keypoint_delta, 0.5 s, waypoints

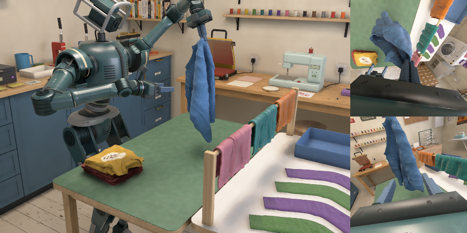R -38 399 1514, 81 14 57, 58 0 -82, 70. L 132 209 1662, 22 88 -42, 80 -41 -44, 2. Base. Camera 1534, 0 33 94, 100 0 0

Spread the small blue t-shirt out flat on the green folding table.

R500500500 L500500500496501502503498498 B500500500
